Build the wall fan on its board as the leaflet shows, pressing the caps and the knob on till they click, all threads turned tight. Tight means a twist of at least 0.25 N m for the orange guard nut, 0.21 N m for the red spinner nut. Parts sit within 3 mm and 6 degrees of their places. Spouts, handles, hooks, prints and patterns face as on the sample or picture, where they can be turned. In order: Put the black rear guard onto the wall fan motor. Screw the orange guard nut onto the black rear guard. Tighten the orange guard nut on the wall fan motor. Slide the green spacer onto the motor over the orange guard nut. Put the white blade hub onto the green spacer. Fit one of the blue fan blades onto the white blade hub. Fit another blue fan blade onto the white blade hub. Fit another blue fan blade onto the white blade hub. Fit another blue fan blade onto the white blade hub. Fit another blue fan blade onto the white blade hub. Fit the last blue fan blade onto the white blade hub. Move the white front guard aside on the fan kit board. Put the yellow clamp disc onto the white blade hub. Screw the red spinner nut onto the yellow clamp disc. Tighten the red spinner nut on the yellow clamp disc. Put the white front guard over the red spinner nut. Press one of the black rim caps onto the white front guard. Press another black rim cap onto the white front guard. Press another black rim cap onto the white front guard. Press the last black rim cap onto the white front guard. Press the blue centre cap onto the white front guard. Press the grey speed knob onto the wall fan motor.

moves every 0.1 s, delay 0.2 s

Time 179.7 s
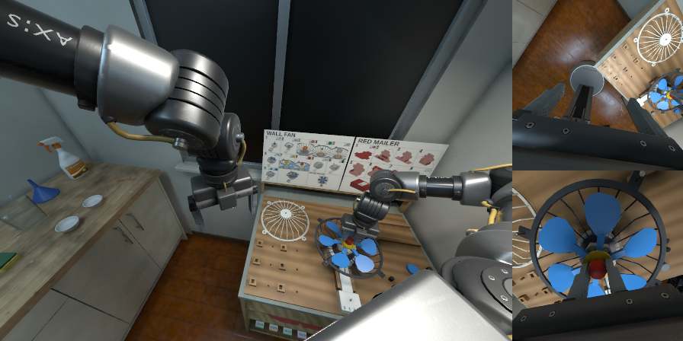C539 R594661336500600500592500462029e639562308 L485586311500600500593500536110e437487276 E478539

R500499499500500499511
hold
hold
hold
hold
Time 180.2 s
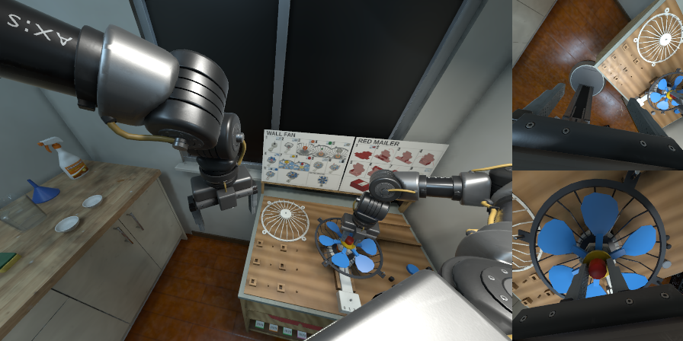C539 R594661336500600500592500461040e639562308 L485586311500600500593500536110e437487276 E478539

hold
R500500500500493500500
R500500500500480500500
R500500500500465500500
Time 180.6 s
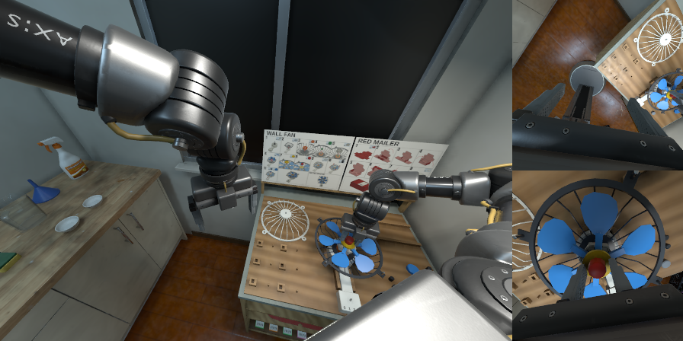C539 R594661336500600500593500463040e639562309 L485586311500600500593500536110e437487276 E478539

R500500500500453500500
R500500500500446500500e499497502
R500500500500443500500
R499499500500442500500
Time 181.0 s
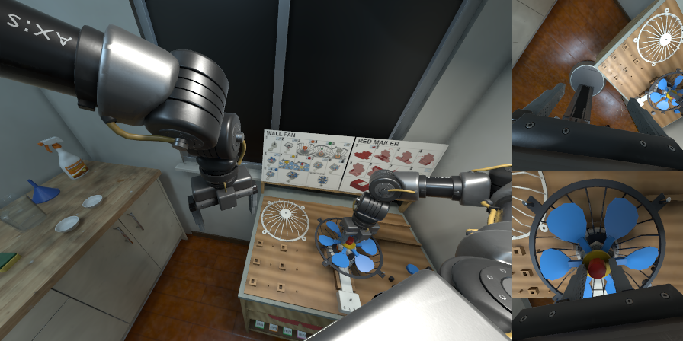C539 R594661336500600500598500520040e639562309 L485586311500600500593500536110e437487276 E478539

R500500499499441500500
R500500500500441500500
R500500500500442500500
R500500500500441500500
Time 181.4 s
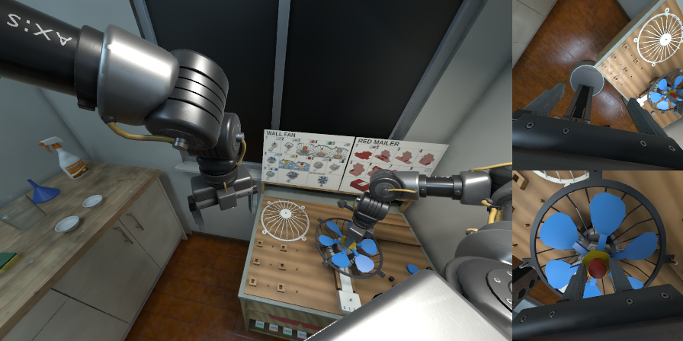C539 R594661336500600500556500583040e639561309 L485586311500600500593500536110e437487276 E478539

R499499500500441500500
R500500500500441500500
R500500499500442500500e499497502
R500500499500441500500
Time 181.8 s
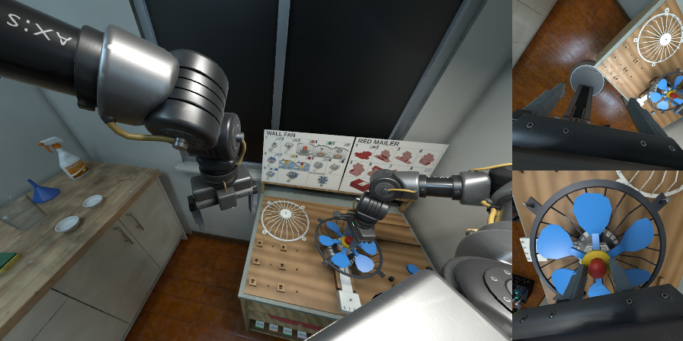C539 R594661336500600500481500598040e639562309 L485586311500600500593500536110e437487276 E478539

R499499500500441500500
R500500500500441500500
R500500500500441500500
R500500500500441500500
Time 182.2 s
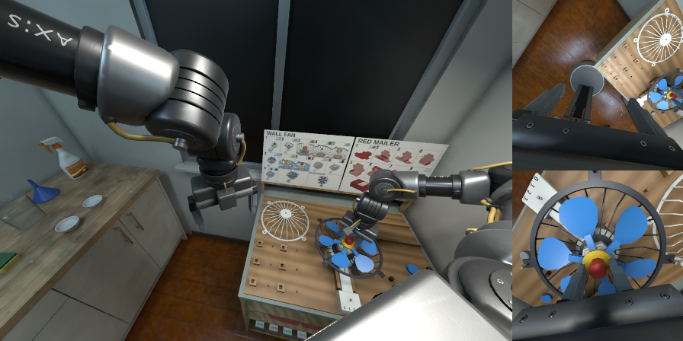C539 R594661336500600499417500556040e639561309 L485586311500600500593500536110e437488276 E478539

R500499500501442500500
R500499500500441500500
R500500499500441500500
R499500500500445500500
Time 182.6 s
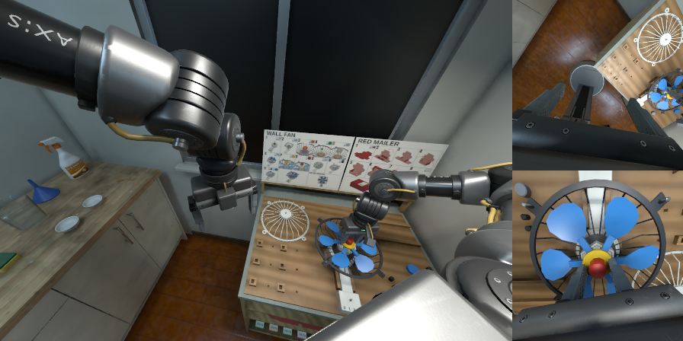C539 R594661336500600500402500481040e639561309 L485586311500600500593500536110e437488276 E478539

R500500500500454500500e501496501
R500500500500469500500
R500500500500485500500
R500500499500495500500
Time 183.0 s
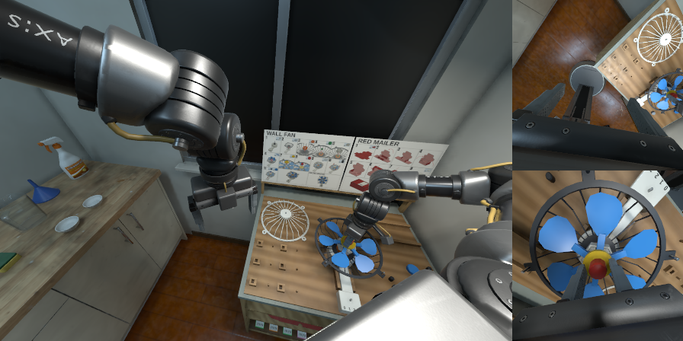C539 R594661336500600500431500427040e639560309 L485586311500600500593500536110e437488276 E478539

hold
hold
R499499500500500500493
hold
hold
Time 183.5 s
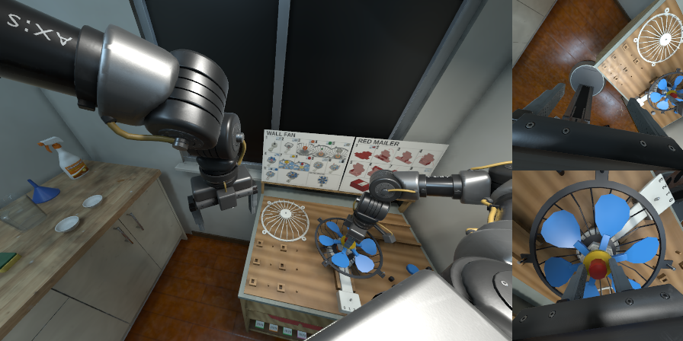C539 R594661336500600500435500424040e639560309 L485586311500600500593500536110e437487276 E478539

R500500500
hold
hold
R500500500500501500493
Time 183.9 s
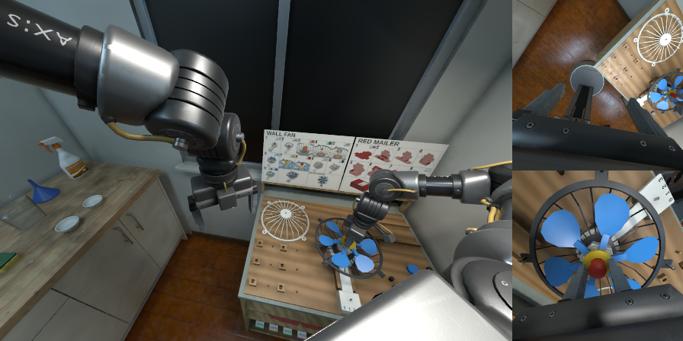C539 R594661336500600500435500424033e639560309 L485586311500600500593500536110e437487276 E478539

hold
R500500500500500500493
hold
R500500500500502500500
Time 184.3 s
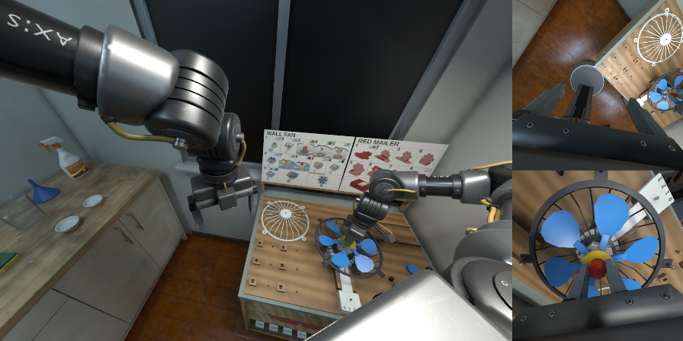C539 R594661336500600500434500425028e639560309 L485586311500600500593500536110e437487276 E478539

R500500500500513500500
R500500500500526500500
R500500500500541500500
R500500500500550500500
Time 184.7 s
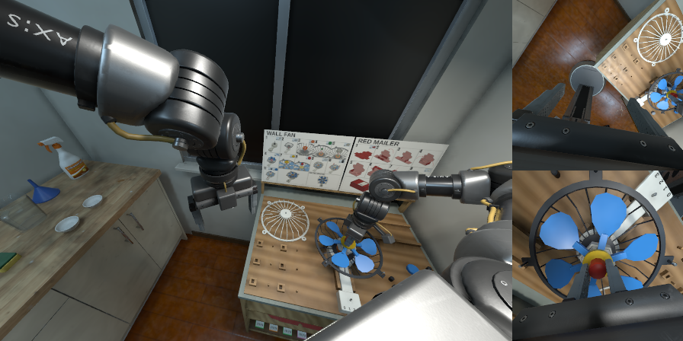C539 R594661336500600500423500436028e639561309 L485586311500600500593500536110e437487276 E478539

R500500500500555500500
R500500500500557500500
R500500500500558500500
R500500500500557500500
